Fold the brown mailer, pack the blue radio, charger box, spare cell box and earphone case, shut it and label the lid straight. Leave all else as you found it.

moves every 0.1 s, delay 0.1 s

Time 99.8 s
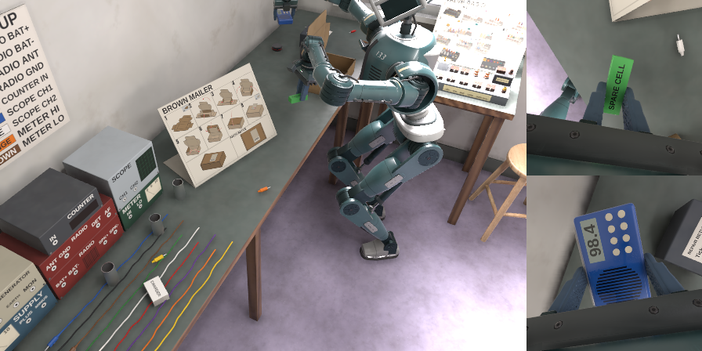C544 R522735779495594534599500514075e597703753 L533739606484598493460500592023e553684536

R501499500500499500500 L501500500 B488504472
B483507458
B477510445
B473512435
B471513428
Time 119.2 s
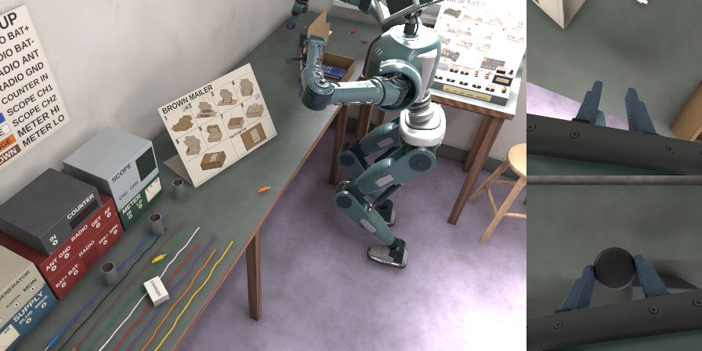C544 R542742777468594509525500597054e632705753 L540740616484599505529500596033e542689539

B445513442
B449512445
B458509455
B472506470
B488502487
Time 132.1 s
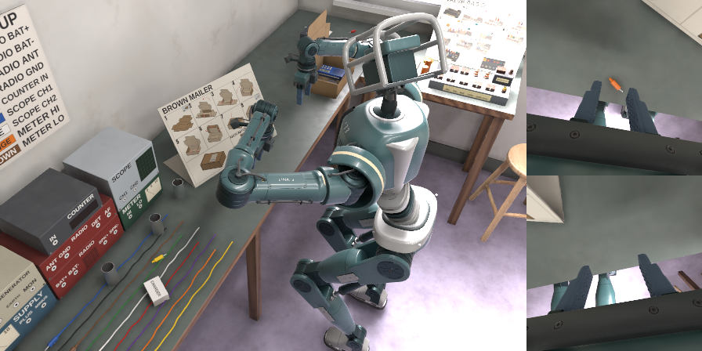C544 R536740605500600500547500588064e603704633 L488740510484598508545500589040e480690436

L470505454499504499500
L470504455498505499500
L470504455497506499500
L471505455497507498500
L471505455498508498500e523506470
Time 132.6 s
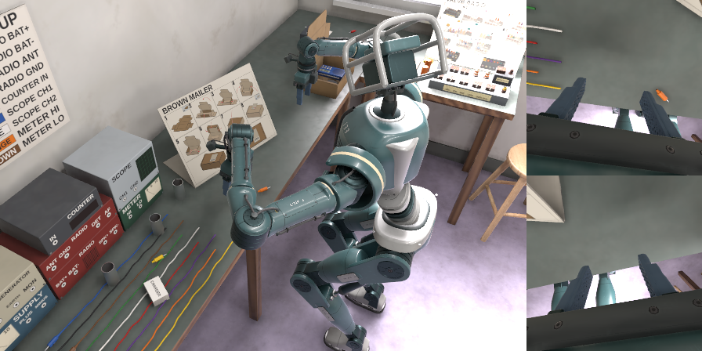C544 R536740604500600500547500588064e603704633 L472743486487599507553501585075e490697410

L470505454498509498500
L471504454497509498500
L471505455497509498500
L471505455497510498500
L471505454497510498500
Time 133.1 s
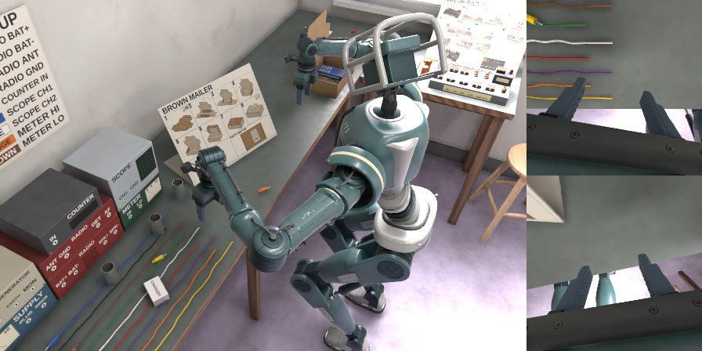C544 R536740604500600500547500588064e603704633 L457745461493600504566501575075e500701398

L471504455498509498500
L470504455498509498500
L470505455498509498500
L470505454498508499500
L471505455498507499500
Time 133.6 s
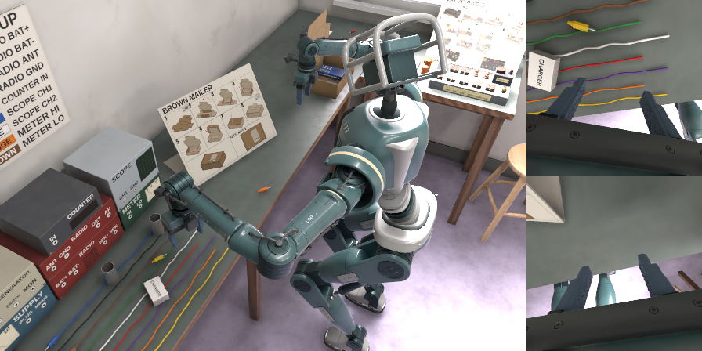C544 R536740604500600500547500588064e603704633 L442748437498600502577500563075e504703394

L471505455498506499500
L470506455498505499500e491497509
L470509457e489496511
L472512461
L482509476
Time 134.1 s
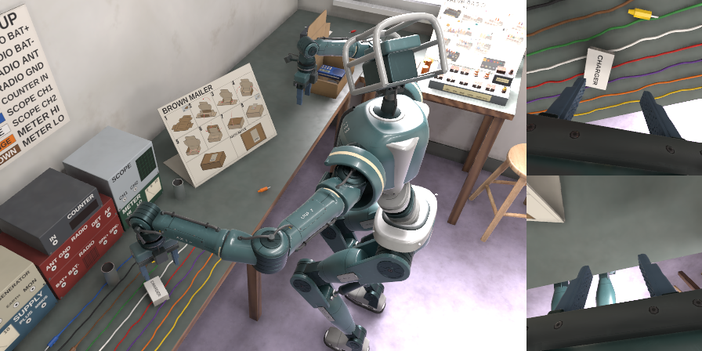C544 R536740604500600500547500588064e603704633 L426752411501600500582499557075e499702399

L493503491
hold
hold
hold
hold
L500500502
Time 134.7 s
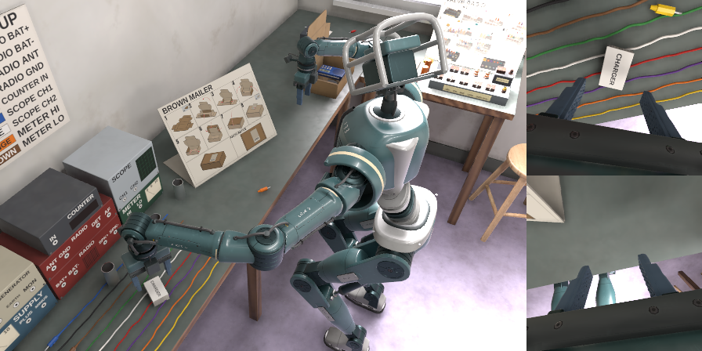C544 R536740604500600500547500588064e603704633 L424753409500600500582500557075e498702400

hold
hold
hold
L499513500500502500500
L499525499500503500500
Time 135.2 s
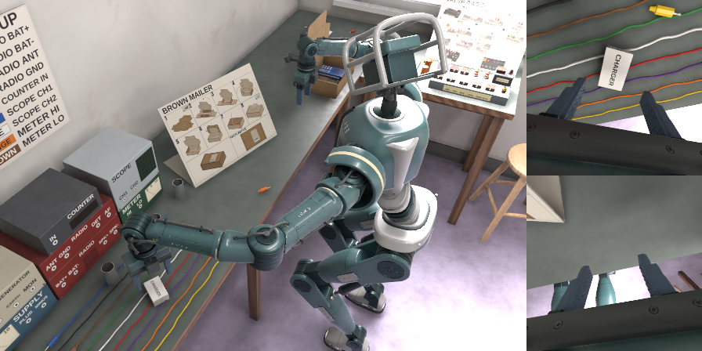C544 R536740604500600500547500588064e603704633 L424753410500600500582500557075e498702400

L500528499
L500524499
L500520500
L500517500
L500516500
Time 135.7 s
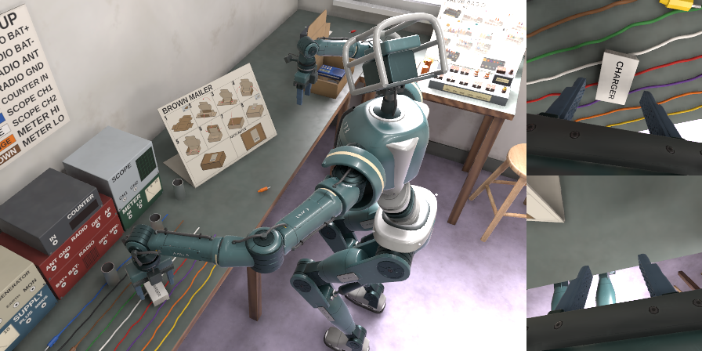C544 R536740604500600500547500588064e603704633 L424765409500600500584500555075e498705400

L500515500
L500510500
hold
hold
hold
